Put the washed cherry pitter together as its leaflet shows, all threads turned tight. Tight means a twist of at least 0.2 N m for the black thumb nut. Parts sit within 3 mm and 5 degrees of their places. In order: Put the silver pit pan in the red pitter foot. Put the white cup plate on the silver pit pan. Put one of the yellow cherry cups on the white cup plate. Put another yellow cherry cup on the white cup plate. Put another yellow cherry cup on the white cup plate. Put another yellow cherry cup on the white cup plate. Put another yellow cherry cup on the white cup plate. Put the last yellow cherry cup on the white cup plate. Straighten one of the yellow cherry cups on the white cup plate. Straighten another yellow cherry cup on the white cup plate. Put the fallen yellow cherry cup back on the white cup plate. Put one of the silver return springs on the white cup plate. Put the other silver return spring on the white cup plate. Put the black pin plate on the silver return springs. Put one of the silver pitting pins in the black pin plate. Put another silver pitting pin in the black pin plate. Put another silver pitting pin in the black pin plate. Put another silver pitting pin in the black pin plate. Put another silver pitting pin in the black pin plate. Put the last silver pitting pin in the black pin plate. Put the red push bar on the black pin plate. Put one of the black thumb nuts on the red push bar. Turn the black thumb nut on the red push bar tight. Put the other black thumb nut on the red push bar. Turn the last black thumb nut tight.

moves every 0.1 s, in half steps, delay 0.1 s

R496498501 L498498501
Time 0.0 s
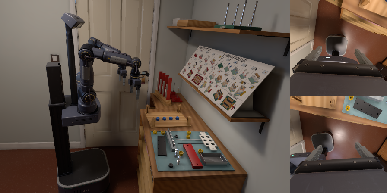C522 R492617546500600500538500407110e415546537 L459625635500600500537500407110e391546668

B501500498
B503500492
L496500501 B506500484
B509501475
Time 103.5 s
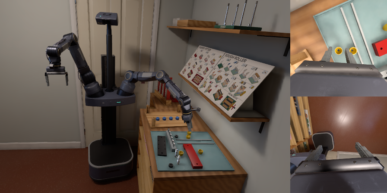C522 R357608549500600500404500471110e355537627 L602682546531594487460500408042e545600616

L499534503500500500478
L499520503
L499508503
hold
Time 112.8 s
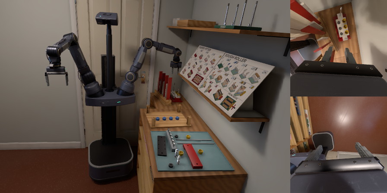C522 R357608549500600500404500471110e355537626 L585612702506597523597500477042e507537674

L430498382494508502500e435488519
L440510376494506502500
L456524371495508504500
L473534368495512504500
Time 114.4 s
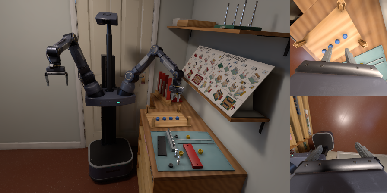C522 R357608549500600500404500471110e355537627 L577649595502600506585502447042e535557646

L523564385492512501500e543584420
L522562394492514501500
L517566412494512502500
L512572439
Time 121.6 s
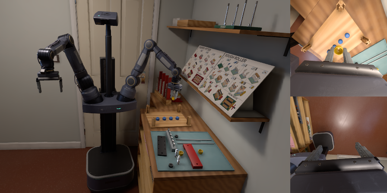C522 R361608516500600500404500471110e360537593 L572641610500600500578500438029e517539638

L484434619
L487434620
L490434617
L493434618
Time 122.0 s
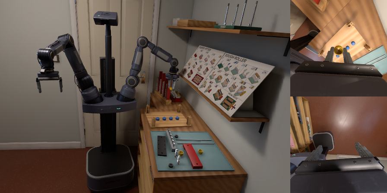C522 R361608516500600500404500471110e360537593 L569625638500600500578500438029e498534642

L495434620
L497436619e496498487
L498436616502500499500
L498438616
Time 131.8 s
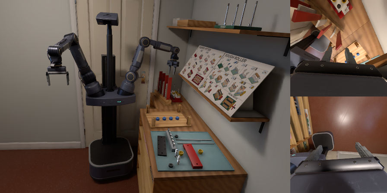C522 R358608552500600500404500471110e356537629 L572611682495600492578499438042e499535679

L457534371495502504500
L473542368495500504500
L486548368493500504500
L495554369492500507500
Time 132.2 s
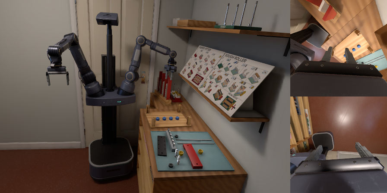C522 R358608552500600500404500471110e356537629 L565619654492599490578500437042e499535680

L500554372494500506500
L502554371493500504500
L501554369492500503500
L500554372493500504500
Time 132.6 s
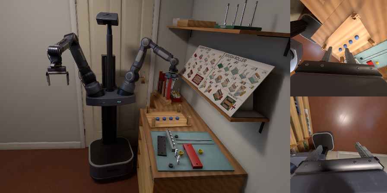C522 R358608552500600500404500471110e356537629 L565629630488598486578500437042e509538675

L500554372493500504500e572536451
L501554369491500505500
L502554373491498503500
L502554371492500503500
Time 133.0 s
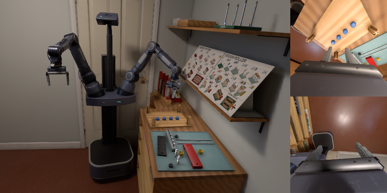C522 R358608551500600500404500471110e356537629 L565642599484597481578500438042e527547660

L502554371493500504500
L502554371493500504500
L504554370492500503500
L502552373492500503500
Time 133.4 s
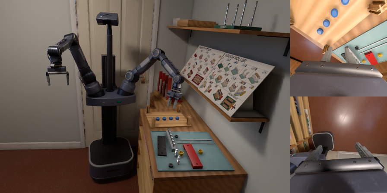C522 R358608551500600500404500471110e356537629 L565653575481596478578501437042e535557647

L502550377492500503500
L503542400494500502500
L504530429496498501500
L505514463
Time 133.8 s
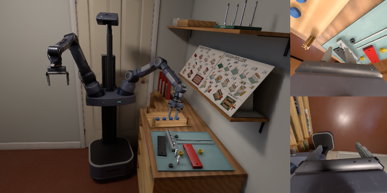C522 R358608551500600500404500471110e356537629 L565663550479594474578500437042e540575626

L502504487
hold
hold
hold
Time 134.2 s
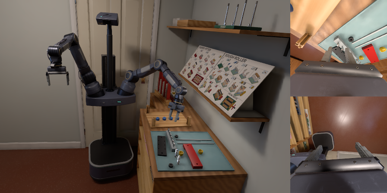C522 R358608552500600500404500471110e356537629 L565664548479594474578500438042e540577625

hold
L501500504
hold
L501498502
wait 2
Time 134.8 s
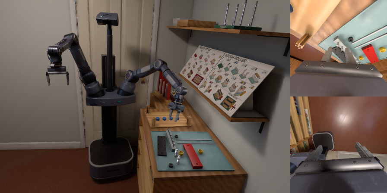C522 R358608552500600500404500471110e356537629 L565664548479594473578500438042e540577625

B501500500
B507499500
B518496500
B531494501
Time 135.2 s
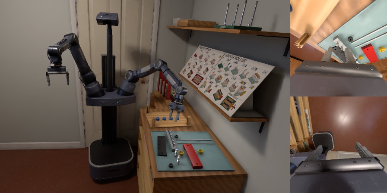C522 R358608550500600500404500471110e356537628 L566664547479594473578500438042e540577624

L499502496 B543492501
B552490501
B558488500
B562488500
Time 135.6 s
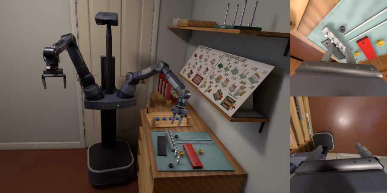C522 R361608527500600500404500471110e358537604 L568664524479594473579500438042e543577601

B562488501
B562488501
B557488501
B550490500
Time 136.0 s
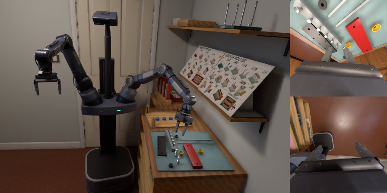C522 R364609500500600500404500470110e361537578 L571664498479594474579500438042e545577575

B539492501
B527495500
L500496506498500501500 B514497500
hold
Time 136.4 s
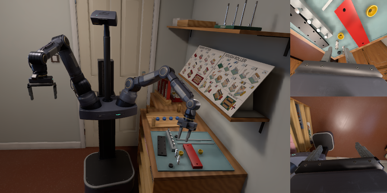C522 R365609488500600500405500470110e362537566 L573664486479594473579500438042e547576563

hold
hold
hold
hold
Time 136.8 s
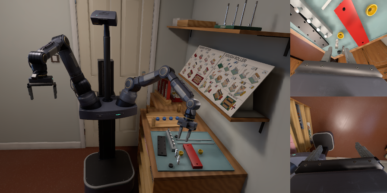C522 R365608488500600500405500470110e362537566 L573664486479594473579500438042e547577563

hold
hold
L500512500
L499530498
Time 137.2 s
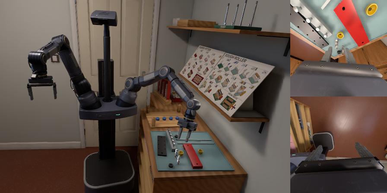C522 R365608488500600500405500470110e362537566 L573664486479594473579500438042e547577563

L500554494
L500566494
L500558494
L501538496
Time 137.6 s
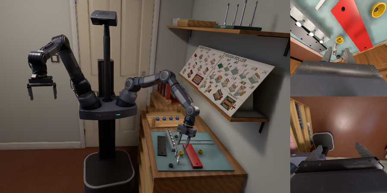C522 R365608488500600500405500470110e362537566 L573677484479594473579500438042e549585559

L499518498
hold
L499498503
hold
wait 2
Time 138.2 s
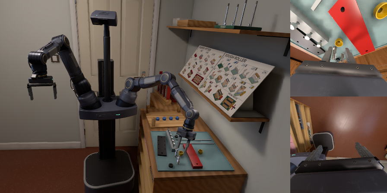C522 R365608488500600500405500470110e362537566 L573680484479594473579500438042e549586558

L498498501
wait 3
L496514501
L496530501
L498536501
L500532500500500500479
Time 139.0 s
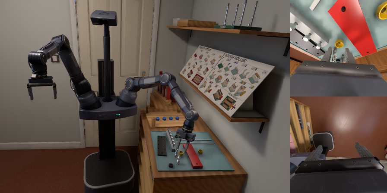C522 R365608488500600500405500470110e362537566 L572684484479594473579500438042e550589557

L499520503
L499510503
hold
hold
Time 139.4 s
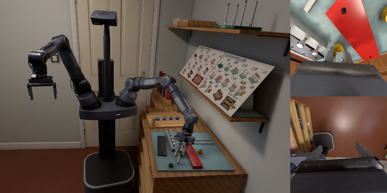C522 R365608488500600500405500470110e362537566 L572688484479594473579500438029e550591557

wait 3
L499482503
L499462504
L499434515
L496418533
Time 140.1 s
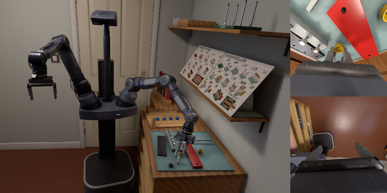C522 R365608488500600500405500470110e362537566 L572683484479594473579500438029e549586559

L495420563
L493432589
L492440610e495422588
L491442619
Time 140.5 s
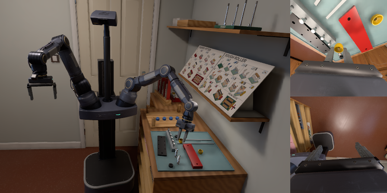C522 R365608488500600500405500470110e362537566 L572667498479594473579499438029e547569573

L491442627
L488444624
L491444625
L491442627
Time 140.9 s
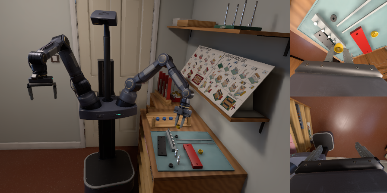C522 R365608488500600500405500470110e362537566 L570657521479594473579499438029e543557588

L491442627
L489442628
L489442628
L491444625
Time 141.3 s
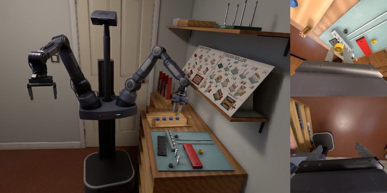C522 R365608488500600500405500470110e363537566 L568645547479594473579499438029e531545604

L493442625
L493442626
L491442627
L492442629
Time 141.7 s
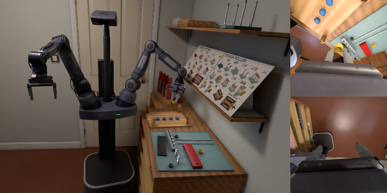C522 R365608488500600500405500470110e363537566 L567632577479594473579500438029e513537614

L493444625
L493442626
L492442629
L492442629
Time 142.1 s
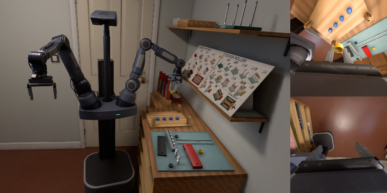C522 R365608488500600500405500470110e363537566 L565620603479594473579499438029e504535615

L491444625
L493444625
L492446623
L493450614
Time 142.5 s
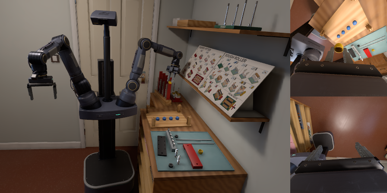C522 R365608488500600500405500470110e363537566 L563609625479594472579499438029e505535614

L493464582
L497476554
L498488526
hold
